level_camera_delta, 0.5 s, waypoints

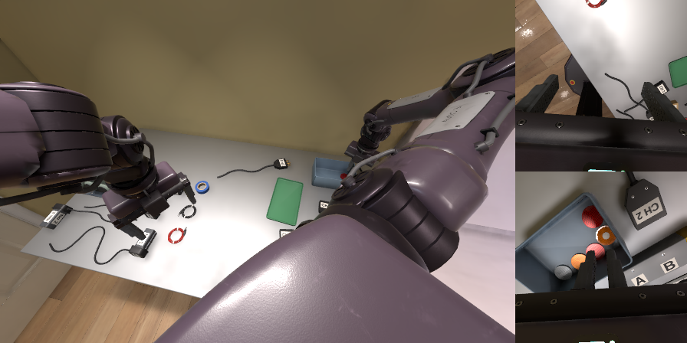R 408 608 505, 0 100 0, 75 0 -66, 14. L -198 372 178, 0 100 0, 72 0 69, 110. Base. Camera 1494, 0 78 63, 100 0 0

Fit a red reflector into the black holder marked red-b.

R500587500 L500500500 B500500500
